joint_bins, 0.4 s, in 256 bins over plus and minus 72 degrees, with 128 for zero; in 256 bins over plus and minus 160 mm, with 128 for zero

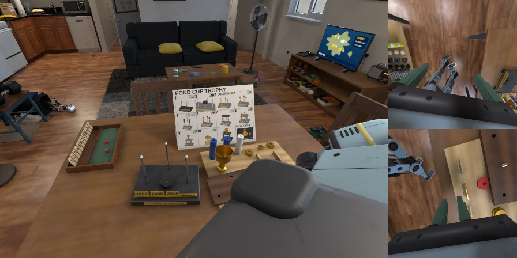R joints 66 113 -104 130 74 -31 -38, 159 -472 836, 12 17 -98, 83 -56 0, 23. L joints 140 62 -87 130 -57 104 -67, 297 261 1200, 0 1 -100, 64 -77 -1, 110. Torso joints 478. Base. Head -46 37. Camera 124 -63 1414, 56 -57 -60, -72 -70 0

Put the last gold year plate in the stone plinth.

127 129 128 127 129 129 126 53 128 128 128 128 128 128 128 255 128 128 128 128 128 128
